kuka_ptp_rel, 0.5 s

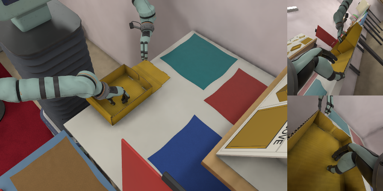R joints 55 24 -70 76 -130 45 163, 473 44 16, 0 2 -100, 42 91 2, 26, tips 12 20 105, 18 59 106, 3 58 105. L joints -9 54 -17 101 130 -31 -77, 376 290 30, 35 -36 -86, -60 62 -50, 42, tips 13 -12 105, 18 -67 105, 3 -67 106. Torso joints 313. Base. Camera 917 -245 780, -42 41 -81, 71 71 -1

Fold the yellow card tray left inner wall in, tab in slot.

R: PTP_REL {A1 -0.04, A2 0.10, A3 0.01, A4 0.10, A5 -0.01, A6 0.00, A7 0.00}
R: GRIP(26.6)
L: PTP_REL {A1 1.06, A2 -3.65, A3 -0.32, A4 -3.98, A5 -0.06, A6 -2.01, A7 -2.33}
